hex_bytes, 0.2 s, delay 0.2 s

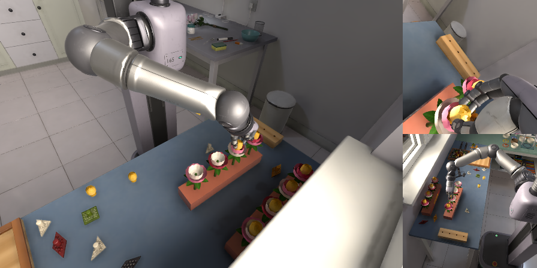R 130 406 386, 0 100 0, 70 0 71, 17, tips 12 25 104, 20 54 105, 5 55 105, -8 36 47. Base. Camera 549, 4 70 71, 100 -6 0

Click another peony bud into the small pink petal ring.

8047FF80A800800800F977FC7D3808801816805801811802800800800800800800
